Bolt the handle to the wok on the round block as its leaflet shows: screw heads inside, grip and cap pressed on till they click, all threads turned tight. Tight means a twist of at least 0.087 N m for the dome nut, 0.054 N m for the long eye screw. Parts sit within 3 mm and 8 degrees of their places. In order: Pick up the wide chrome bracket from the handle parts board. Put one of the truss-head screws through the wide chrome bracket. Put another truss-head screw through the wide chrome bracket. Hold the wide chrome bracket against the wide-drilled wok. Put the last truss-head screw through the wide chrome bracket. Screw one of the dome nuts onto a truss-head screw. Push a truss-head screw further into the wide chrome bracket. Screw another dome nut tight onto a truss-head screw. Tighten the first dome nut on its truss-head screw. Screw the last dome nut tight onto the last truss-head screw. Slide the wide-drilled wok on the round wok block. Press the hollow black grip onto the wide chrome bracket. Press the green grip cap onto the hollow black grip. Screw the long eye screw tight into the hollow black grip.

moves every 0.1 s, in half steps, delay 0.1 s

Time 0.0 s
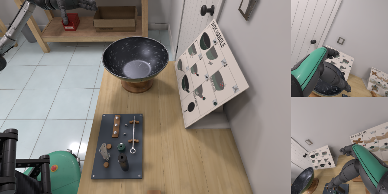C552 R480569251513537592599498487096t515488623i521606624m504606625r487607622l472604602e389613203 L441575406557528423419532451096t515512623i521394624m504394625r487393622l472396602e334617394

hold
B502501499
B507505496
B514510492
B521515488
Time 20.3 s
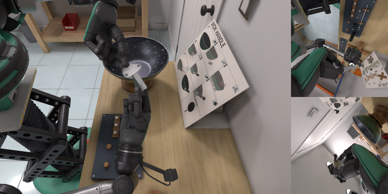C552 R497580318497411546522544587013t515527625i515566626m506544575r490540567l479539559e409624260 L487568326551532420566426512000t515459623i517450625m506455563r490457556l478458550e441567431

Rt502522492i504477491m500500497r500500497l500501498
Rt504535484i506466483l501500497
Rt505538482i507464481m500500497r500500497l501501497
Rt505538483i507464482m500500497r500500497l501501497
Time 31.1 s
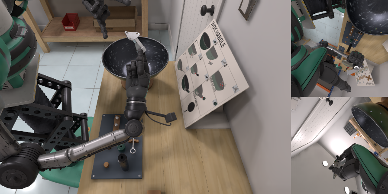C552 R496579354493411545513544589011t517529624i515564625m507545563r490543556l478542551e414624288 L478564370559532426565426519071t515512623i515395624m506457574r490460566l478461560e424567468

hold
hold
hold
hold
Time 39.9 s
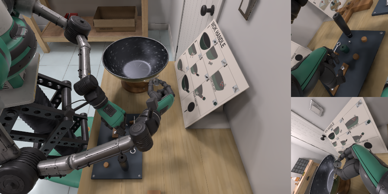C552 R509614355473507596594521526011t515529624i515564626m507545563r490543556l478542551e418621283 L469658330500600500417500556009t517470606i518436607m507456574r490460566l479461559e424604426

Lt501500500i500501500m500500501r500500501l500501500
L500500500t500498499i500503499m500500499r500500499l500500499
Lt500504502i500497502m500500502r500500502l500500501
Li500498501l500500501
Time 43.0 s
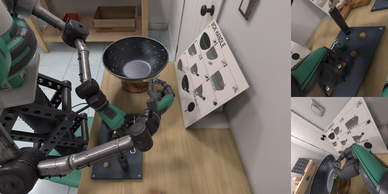C552 R509614355473507596594521526011t516529625i516564625m507545563r490543556l478542551e418621283 L469662330500600500417500556008t518469606i518436608m507457574r490460566l478461560e421608426

hold
hold
Lt500495501i501505500
hold
Lt500496500i501506500
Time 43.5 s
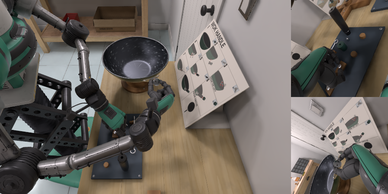C552 R509614355473507596594521526011t516529625i516564625m507545563r490543556l478542551e418621283 L469662330500600500417500556005t518467607i518438608m507457574r490460566l478461560e421608426

Lt500499500
L500500500t500501498i500502498r500500499
Lt500499497i500503497m500500497r500500497l501500497
hold
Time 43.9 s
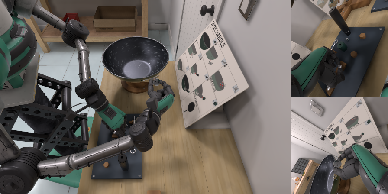C552 R509614355473507596594521526011t516529625i516564625m507545563r490543556l478542551e418621283 L469662330500600500417500556002t518466606i519442608m507457574r490460566l478461560e421608426

Lt500497499i500503499m500500497r500500497
Lm500500497r500500497l501499497
Lm500500497
Lt500496499m500500497r500500497
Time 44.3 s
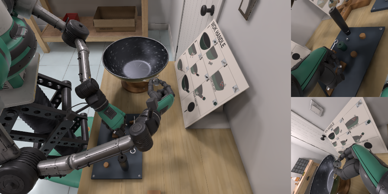C552 R509614355473507596594521526011t516529625i516564625m507545563r490543556l478542551e418621283 L469662330500600500417500556001t517466606i519443607m507456570r490460562l479461556e421608426

Lt501496499m500500497r500499497l500499498
Lm500500497
L500498500i501503500
Lm500499498r500499499l500499499
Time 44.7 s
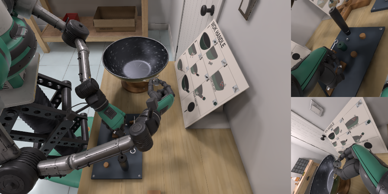C552 R509614355473507596594521526011t516529625i516564625m507545563r490543556l478542551e418621283 L469662330500600500417500556000t518465606i519443607m507456566r490459559l479459553e421608426

L500496500
L500494500t500496498i500504498
L500494500r499499499
hold
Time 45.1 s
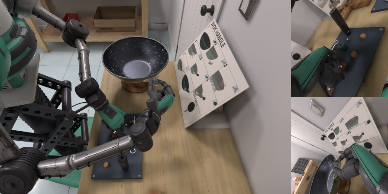C552 R509614355473507596594521526011t516529625i516564625m507545563r490543556l478542551e418621283 L469661330500600500417500556001t518465606i518443608m507455565r490458558l479459552e421608426

Rt503537483
hold
hold
L500496500
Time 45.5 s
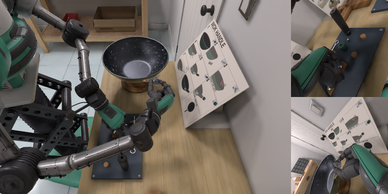C552 R509614355473507596594521526011t516529624i516564625m507545563r490543556l478542551e418621283 L469661330500600500417500556001t518465606i518443608m507455565r490458558l478458552e421608426

L498492501
L498486501
L498480501
L500462500
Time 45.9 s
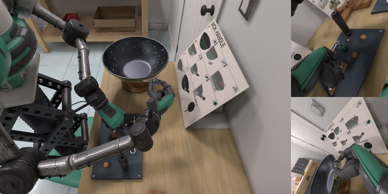C552 R509614355473507596594521526011t516529624i516564626m507545563r490543556l478542551e418621283 L469658330500600500417500556000t518465606i519443608m507455565r490458558l478458552e422607426

L500444500
L500428500
L501420502e528462509
L501416511496498502500e538442524
